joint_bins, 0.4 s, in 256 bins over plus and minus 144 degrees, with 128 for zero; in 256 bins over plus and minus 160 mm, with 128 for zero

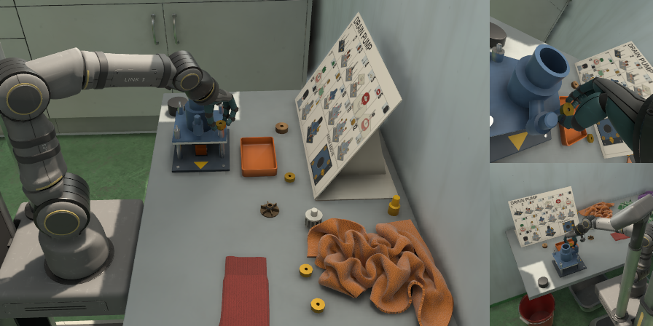R joints -12 -10 20 117 18 37 -23, 372 252 109, 0 0 -100, 70 71 0, 24, tips 13 20 104, 18 58 105, 3 56 104. Torso joints 374. Base. Camera 410 -754 809, 1 77 -63, 100 -3 -1

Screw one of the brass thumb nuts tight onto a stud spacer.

128 130 130 126 125 127 132 45 128 128 128 128 128 128 128 128 128 128 128 128 128
